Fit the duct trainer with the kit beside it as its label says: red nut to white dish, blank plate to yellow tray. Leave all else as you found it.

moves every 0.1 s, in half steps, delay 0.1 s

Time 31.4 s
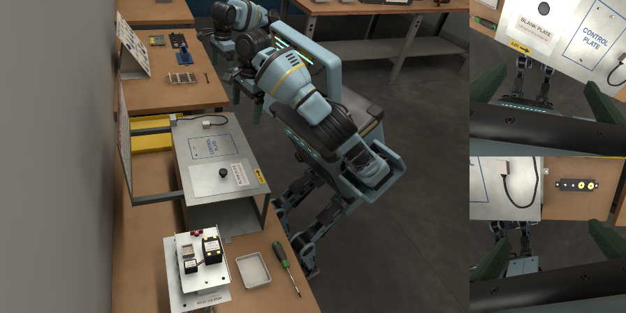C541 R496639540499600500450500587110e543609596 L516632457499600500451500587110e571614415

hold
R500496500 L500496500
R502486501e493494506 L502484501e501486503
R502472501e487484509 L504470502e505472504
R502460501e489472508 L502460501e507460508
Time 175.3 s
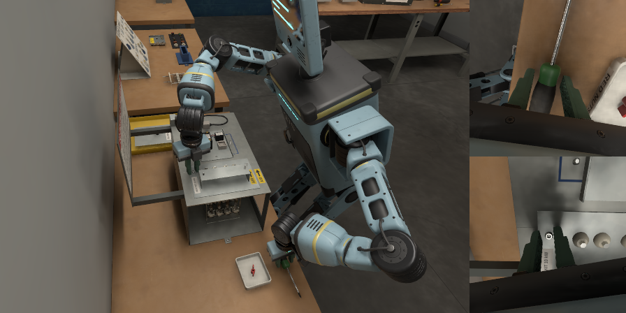C541 R475684442500600500582500557019e489611515 L555739390513599505406514469029e599647343

R500500500500398500500e492516503
R500500500500384500500
R501500498500382500500e492518507
R500500500501382498500
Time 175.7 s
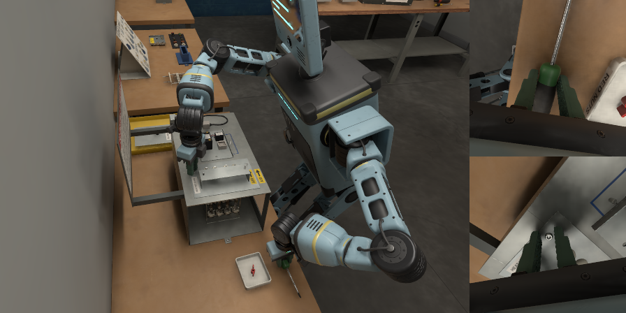C541 R475684442499600500514500599019e488615516 L555739390513599505406514469028e599647343

R502500501501380498500e494516504 L500496500
R500502500500380500500 L498478499
R500500500500382500500 L490454498
R500500500500382500500e496514500 L477426494
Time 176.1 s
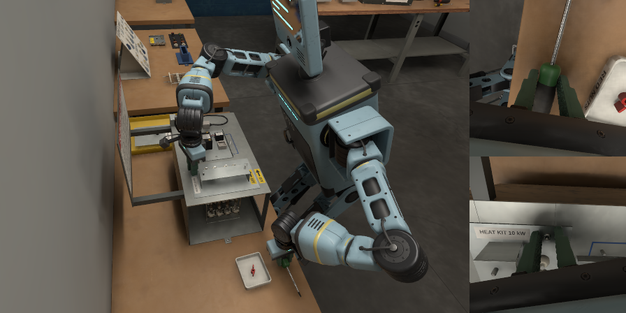C541 R475684442500600500432499573019e486619517 L554734390513599505406513469028e601646343

R500500500499382497500 L463402489499500502500
R500500500499382497500e496512503 L459384488498502504500
R500502500500382500500 L461378489497502505500
R500500500499382502500 L461374489497502505500
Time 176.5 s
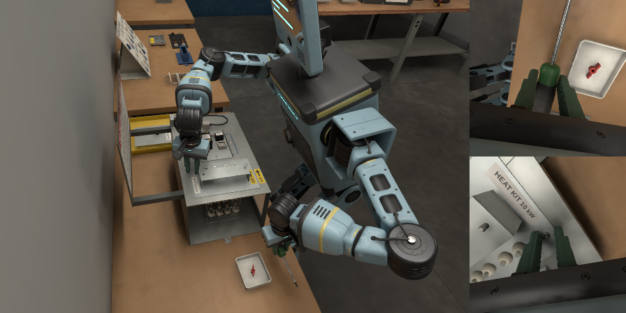C541 R475684442500600500400500493019e485622518 L546710388510599503405510470028e604640343

R500500500500380500500e497512501 L461372489497502505500
R500500500500380500500 L460372490497502507500
R500500500500382500500e497508501 L460374490498502508500e474468499
R500500500498382499500 L459374490499502506500e467462500
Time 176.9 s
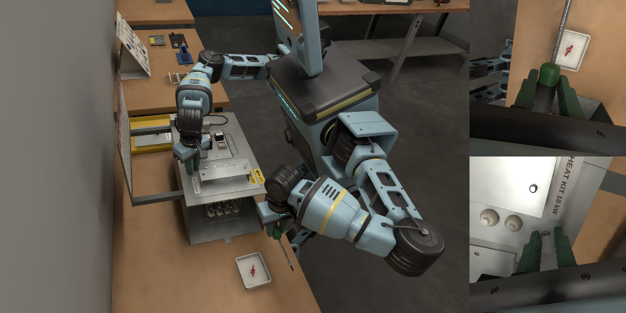C541 R475684442500600500443500418019e485625518 L538682385504600502404504471028e601635343

R500500500498382499500 L453374491501502507500
R500500500500382500500e499508497 L441388503513502510500
R500502500500382500500 L427404519527502513500
R501500498500380500500e500504500 L412420538544502514500
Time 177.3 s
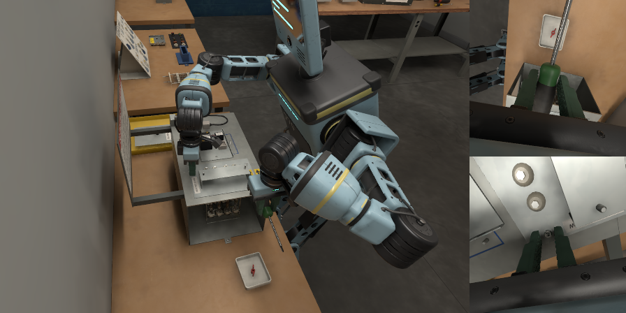C541 R475684442500600500528500404019e484627518 L526657386497599512404500473028e591628343

R500502500500386500500 L404434559554502516500
R500500500500414500500 L415448584560500517500
R500500500500450500481 L435458598559500516500e471502504
R500498500500496500500 L460470587547500513500
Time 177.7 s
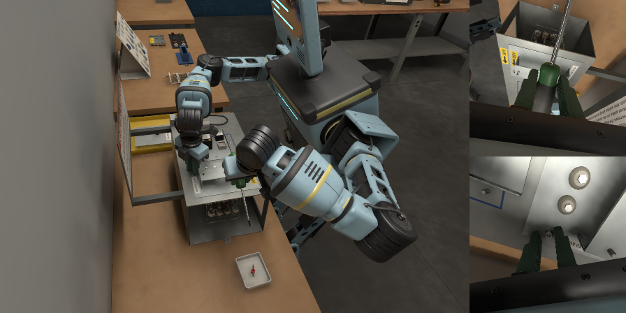C541 R475684442500600500580501440019e484629518 L508645403487585552403501474028e581626344

R502498501500538500500 L479482565533498511500
R498498504500578500500e500490500 L492494536517498506500
R499498502500606500500 L499500513
R499498502502618501500e503488499 L501502503502500501500
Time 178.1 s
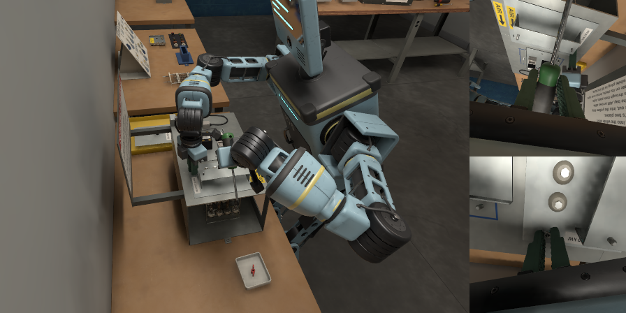C541 R475684442500600500551500414010e484628518 L505642412483575564404500474028e580627344

R499498502502620501500 L500502500
R499498502502618501500e503486499
R500498500502618501500
R498498499502620501500e504484495
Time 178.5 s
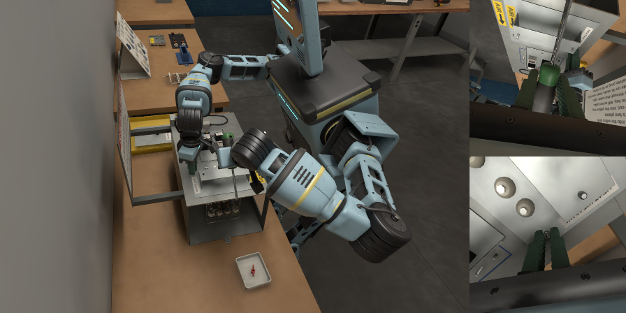C541 R475684442500600500455500411010e484625518 L505642412482575564404500474028e580627344

R498498499500620500500
R498498499500618500500
R496498498502618501500e504486500
R496498498502620501500
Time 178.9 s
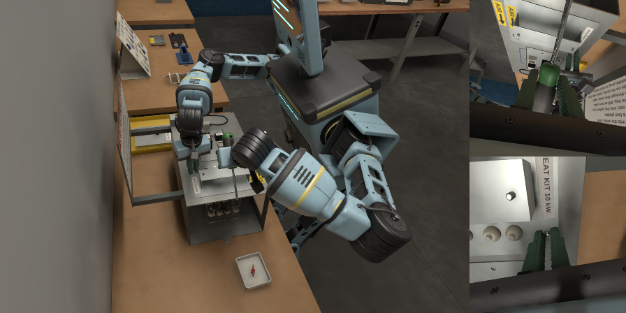C541 R475684442500600500402500479010e485623518 L505642412482575564404500474028e580627344

R496498498501620503500e504486495
R495498497499620502500e504482500
R495498497499620502500
R495498497499620502500e504484495
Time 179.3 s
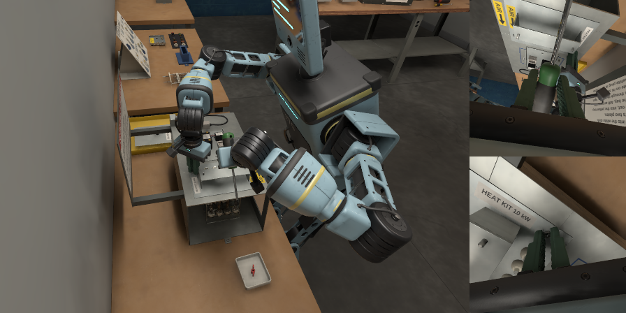C541 R476684442500600501423500564010e486620517 L505643412482575564404500474028e580627344

R493498497499618502500
R492498498501618503500e507480494
R492498498501620503500e507478494
R491498500501620503500e509476495 Le500500500
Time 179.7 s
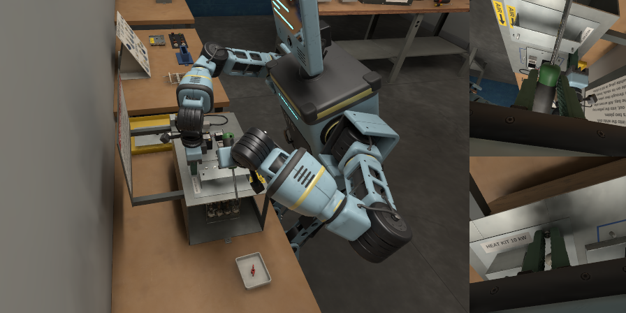C541 R476685442501600500501500600010e487616517 L505642412482575564404500474028e580627344

R491498500501620503500e510476498
R493498501501620503500e511476492
R493498501501614503500
R492498503501592503500
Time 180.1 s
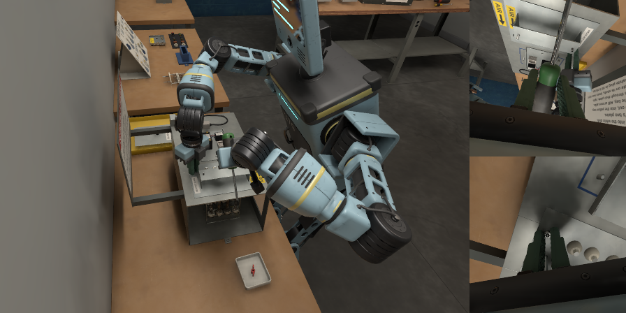C541 R476685442501600500578500563009e489612515 L505643412483575564404500474028e580628344

R492498503502564501500
R492498503502532501500
R492498503501510503500
R494498504501502503500
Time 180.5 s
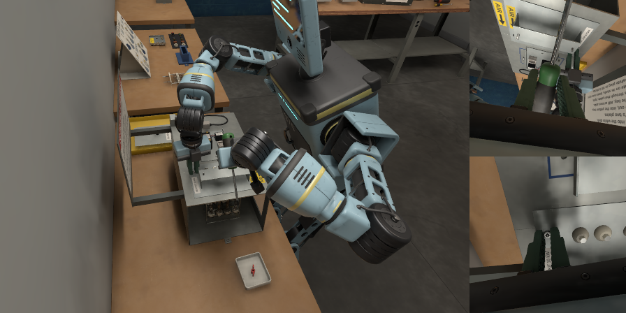C541 R476685441501600500593499537009e490611515 L505642412482575564404500474028e580628344

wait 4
L499500502
hold
hold
R499500502500500500500
hold
hold
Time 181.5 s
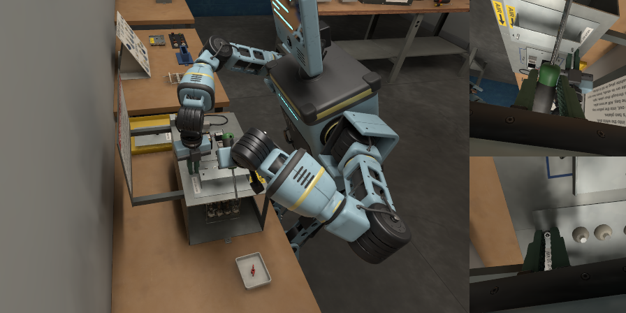C541 R476685441501600500593500536009e490611515 L505643412483575564403500474028e580628344

hold
R500500500500500500500
hold
hold
hold
R500500500500500500510
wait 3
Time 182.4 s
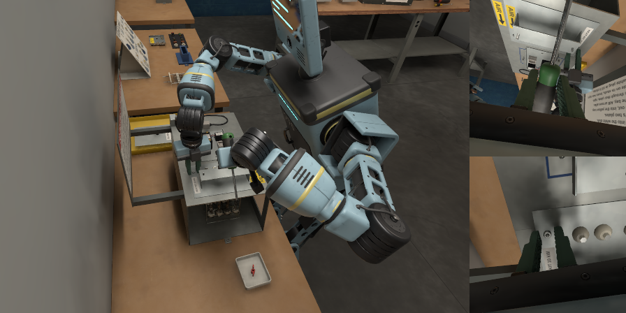C541 R476685441501600500593500536019e490611515 L505643412483575564404500474028e580628344

hold
R497484501502498501500
R494460504502496501500
R496442514503478504500
R497434530506450505500
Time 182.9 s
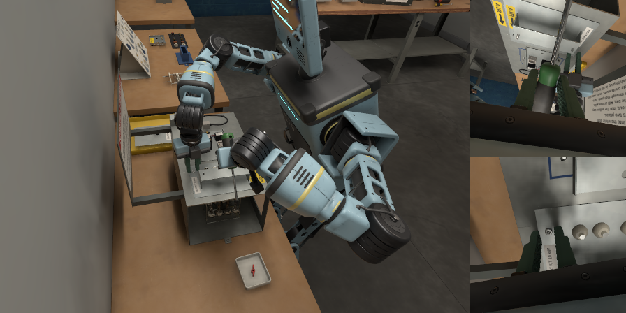C541 R475679442500600501592500540019e490608516 L505643412483575564404500474028e580628344

R498436543511422510500e504462535
R498444552512402512500e503460546
R501448549511392514500e501464555
R505450537508390517508e500470557
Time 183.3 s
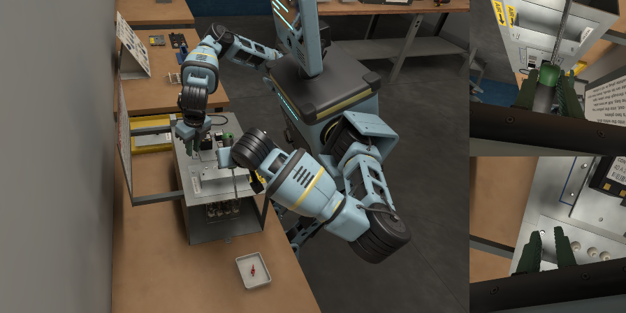C541 R475666452490599505551501586019e491600526 L505643412483575564404500474028e580628344

R513446515502390519500e502472552
R524446496500390520516e501480545
R533442480496388518500e499488539
R539442468492390516508e496498533
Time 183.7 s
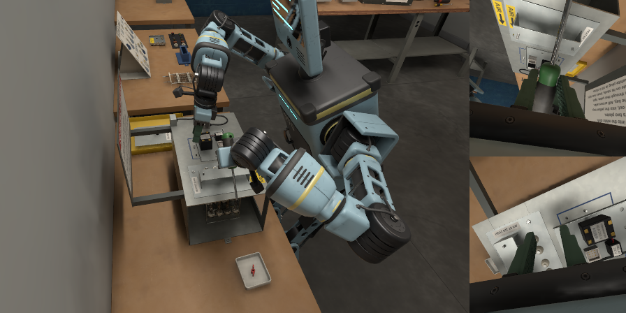C541 R478654454475596491470501595036e491595537 L505642412482575564404500474028e580628344

R542442462489390515500e490510531
R545442461485390513508e484524530
R548444463482392509500e480534524
R549444466481394507500e478542510
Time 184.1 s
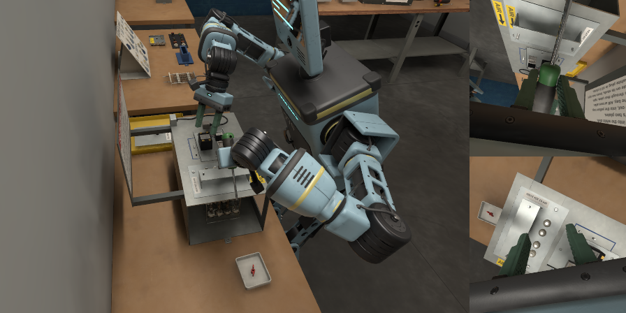C541 R487642447481593467414501551052e489597542 L505643412482575564404500474028e580628344

R547442456474406503504e479544493
R546442440463426498500e481548480
R538446434460452495500e486540474
R524458438463478494500
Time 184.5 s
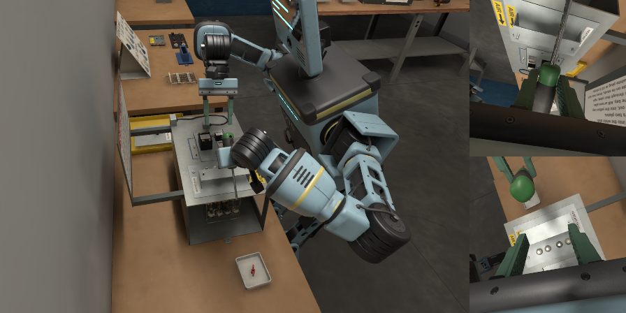C541 R498628435512581442402500480056e484608539 L505643412483575564404500474028e580628344

R514474456472494494500
R506492483
R502498496
hold
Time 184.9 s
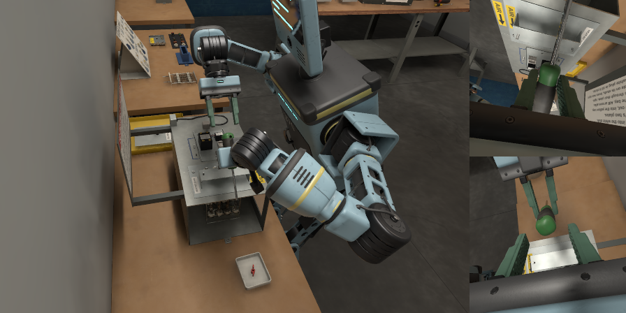C541 R501624428518571431403500474056e483611538 L505643412483575564403500474028e580628344

R500500500
R503510493
R508528477
R512544464
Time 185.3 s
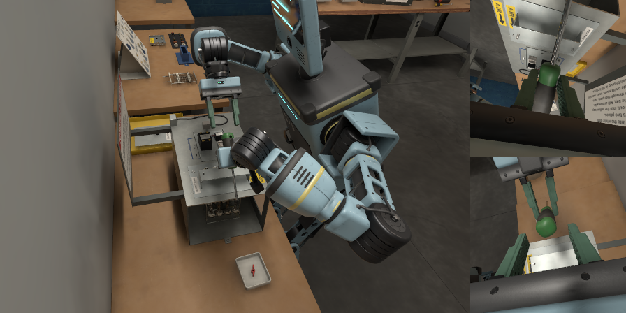C541 R502626426518571432403500474056e483612536 L505643412482575564404500474028e580628344

R515550454
R513548458e503512464
R511536467
R507522481
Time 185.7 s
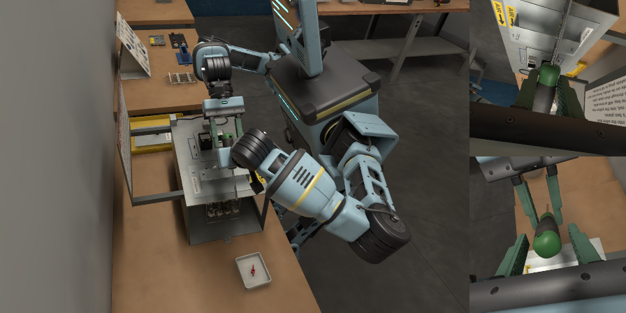C541 R504636417518571432403500475056e483616529 L505643412483575564404500474028e580628344

hold
hold
hold
R500500500
R500500500500500500460
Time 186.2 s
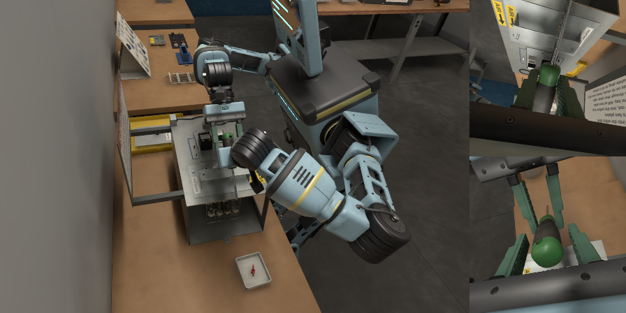C541 R505637416518571432403500475056e483616528 L505643412482575564404500474028e580628344

R500500500500500500460
R500500500500500500460
R500500500500500500462
hold
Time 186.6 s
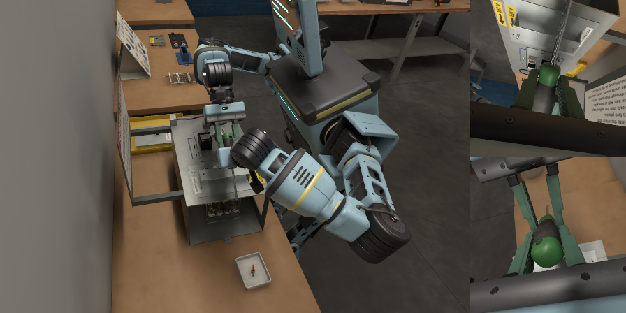C541 R505637416518571432403500475033e483616528 L505643412482575564404500474028e580628344

hold
hold
hold
L500500500500500500528
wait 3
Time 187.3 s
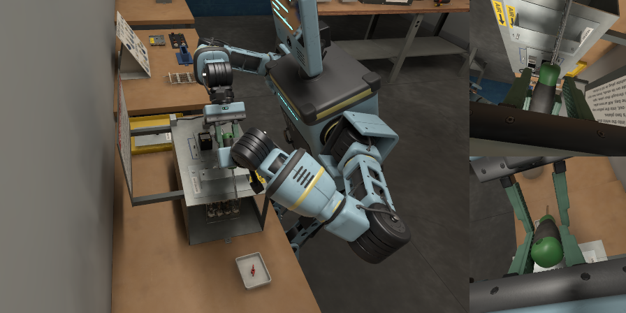C541 R505637416518571432403500475033e483616528 L505643412482575564404500474052e580628344

R498496510
R491490529
R484486548504498502500
R481484560511490505500 L499500502
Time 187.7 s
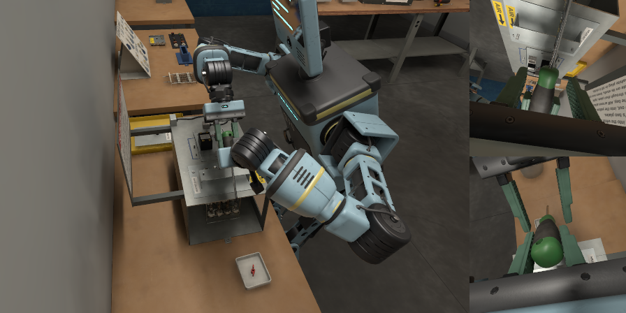C541 R503636420518571432403500475033e482616533 L505643412482575564404500474056e580628344

R474486565524480511500e503478521
R465490570537468520500
R462490573545458527500
R459490574547454533500
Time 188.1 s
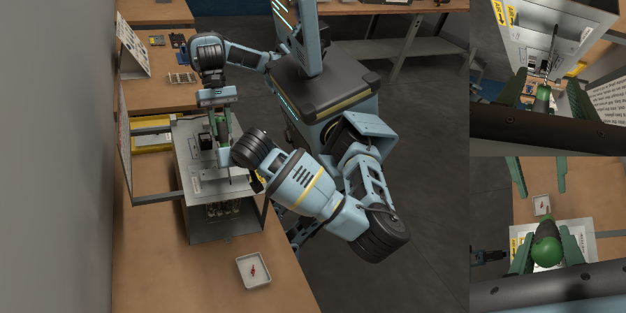C541 R497633435520585452410497457033e484610534 L505643412482575564404500474056e580628344

R454492567543452535500
R451498554536452537500e520464476
R449516525530448531500e518480462
R444538487525442523500e517504435
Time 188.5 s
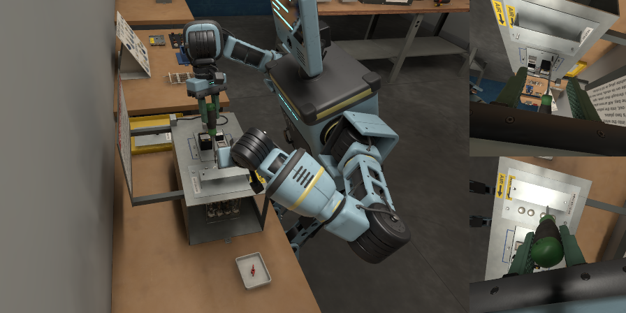C541 R488632447509598481429493430033e487604530 L505643412483575564404500474056e580628344

R447548467520446514500
R461538466514460509500
R477522478508476506500
R491510491503490504500
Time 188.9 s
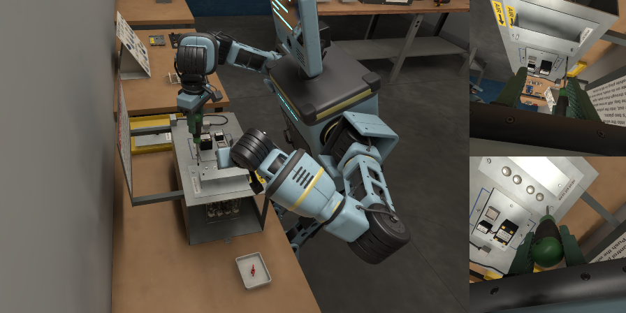C541 R477641442501600499462500407033e491607515 L505643412483575564404500474056e580628344

hold
hold
hold
hold
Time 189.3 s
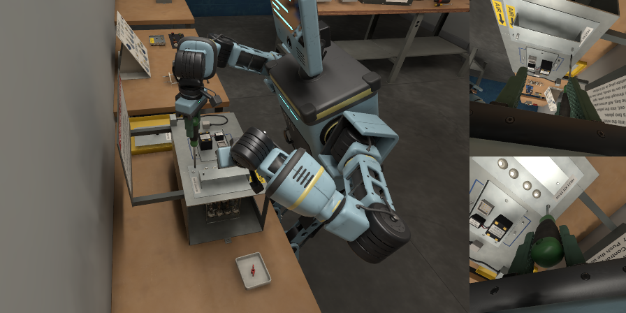C541 R477642442500600500464500407033e491608514 L505643412482575564404500474056e580628344

hold
hold
L501500498
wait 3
R495508502
R490516502
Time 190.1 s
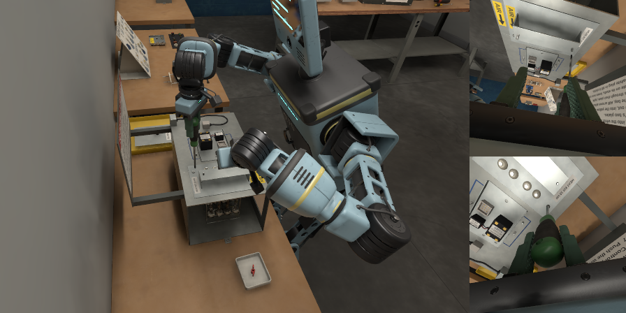C541 R477642441500600500464500407033e491608515 L505643412482575564404500474056e580628344

R491518500
R496516500
R500514500
R502512501
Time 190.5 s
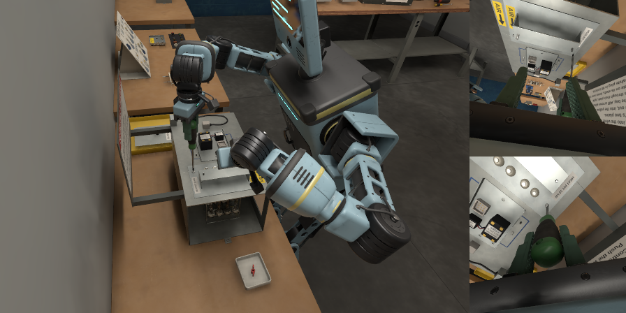C541 R475646442500600500464500407033e490610515 L505643412482575564404500474056e580628344

R500510500
R501512498
hold
hold
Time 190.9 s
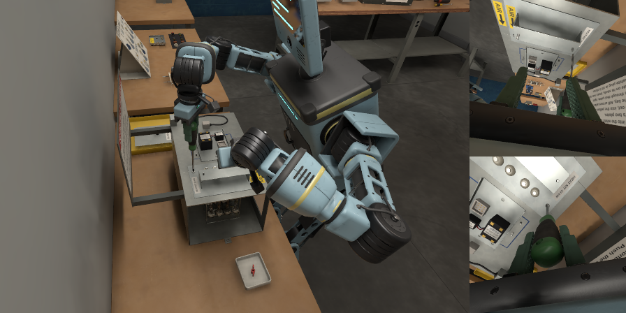C541 R475646442499600500464500407033e490610515 L505642412482575564404500474056e580628344

R499512497498528499500 L498500499
R499512497498558499500e498498504
R499510497498584499500e501490503
R499510497498600499500e500492504
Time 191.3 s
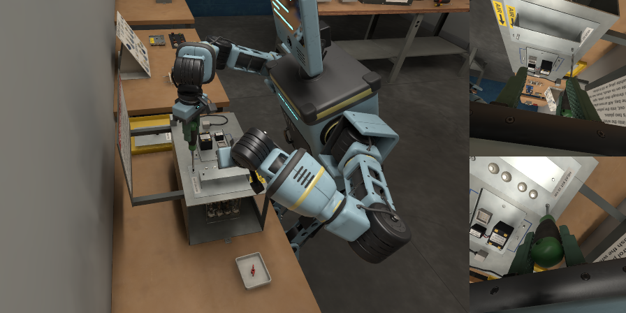C541 R475646442500600500439500421033e490609515 L505643412482575564404500474056e580628344

R499510497498608499500e499494502
R498510499498610499500e500492504
R496510498498610499500e502490505
R497510496498610499500e502492505
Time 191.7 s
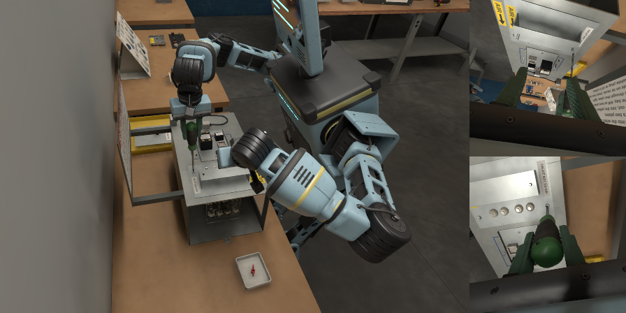C541 R475646442500600500402500478033e491607516 L505643412482575564404500474056e580628344

R499510497500610500500e503490504
R499510497500610500500e503490504
R498508499500610500500e504488506
R498508499498610499500e504486506
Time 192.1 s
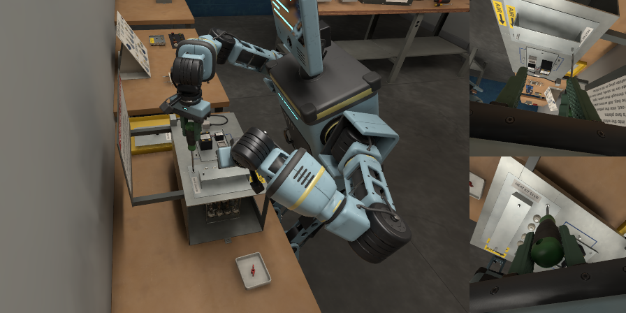C541 R475646442501600500424500565033e492603516 L505642412482575564404500474056e580628344

R498508499499612502500
R498508499500608500500
R496508498500582500500
R498500499500488500500
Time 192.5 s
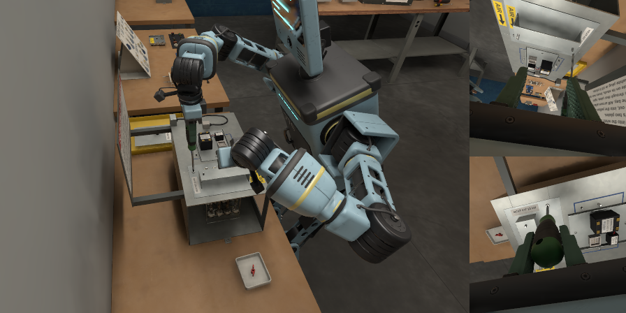C541 R475646442501600500482500598033e493601517 L505642412482575564404500474056e580628344

hold
hold
hold
hold
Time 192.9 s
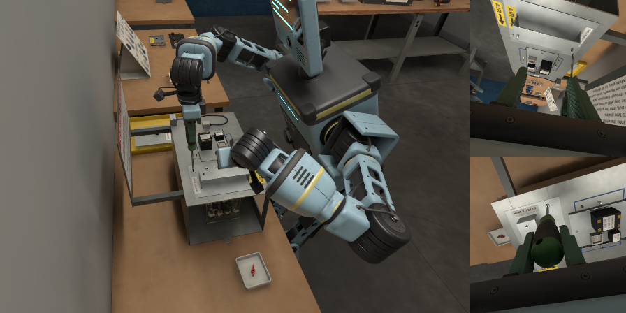C541 R475646442501600500478500598033e493602516 L505642412482575564404500474056e580628344

R500490500e506488501
R500478500500498500500
R505464503499488502500
R515468505500474500500
